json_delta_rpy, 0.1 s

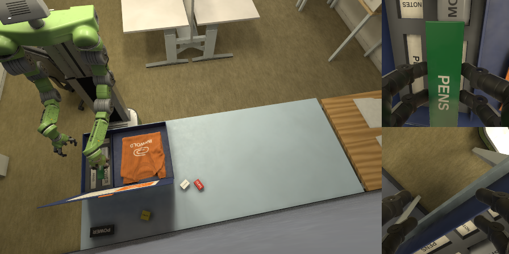R 428 -141 129, 11 -4 -99, -77 63 -11, 72, tips 18 -46 147, 18 43 147, -18 43 147, -18 -43 147. L 579 68 125, 1 -18 -98, 0 98 -18, 31, tips 18 23 146, 18 -24 146, -18 -24 146, -18 23 146. Base. Camera 1014 551 1459, -41 10 -91, 18 98 2

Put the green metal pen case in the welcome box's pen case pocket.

{"right": {"position": {"x": -1.5, "y": -11.0, "z": 0.2}, "rotation": {"roll": 0.0, "pitch": -0.3, "yaw": -2.3}, "grip": 0.52, "thumb": {"thumb_x": 0.0, "thumb_y": 1.9, "thumb_z": 0.1}, "index": {"index_x": 0.0, "index_y": -0.9, "index_z": 0.0}, "middle": {"middle_x": 0.0, "middle_y": -1.1, "middle_z": 0.0}, "ring": {"ring_x": 0.0, "ring_y": 1.4, "ring_z": 0.1}}, "left": {"position": {"x": 4.8, "y": -13.2, "z": -2.3}, "rotation": {"roll": -0.1, "pitch": 0.1, "yaw": 0.0}, "grip": 0.13}}
